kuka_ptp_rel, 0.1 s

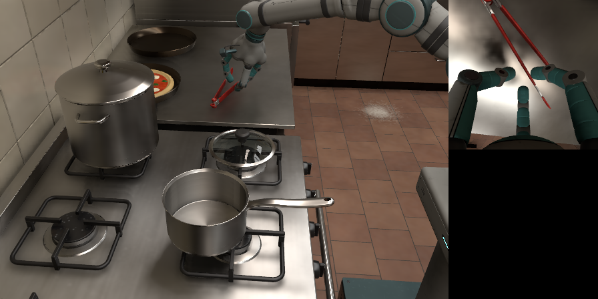R joints 32 41 11 56 -2 52 51, 657 -486 943, 27 -21 -94, 11 -96 24, 31, tips 0 -26 178, 22 12 177, -21 12 177. Camera 586 863 1604, 7 -82 -57, -100 -8 0

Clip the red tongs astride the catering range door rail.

PTP_REL {A1 -0.01, A2 0.78, A3 0.05, A4 -0.51, A5 -0.01, A6 -0.31, A7 0.02}
GRIP(29.1)
